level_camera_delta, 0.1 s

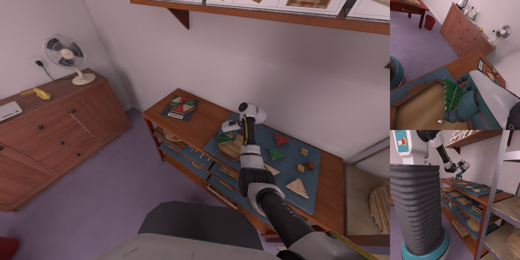R 179 617 457, 0 100 0, -97 0 23, 49, tips 15 4 125, 15 91 126, 6 45 62, -10 43 56, -22 42 51. Base. Camera 1495, 0 76 64, 100 0 0

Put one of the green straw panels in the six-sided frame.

R472500505500486500485t500513500i500487500m500500500r500499500l500500500 B500500500
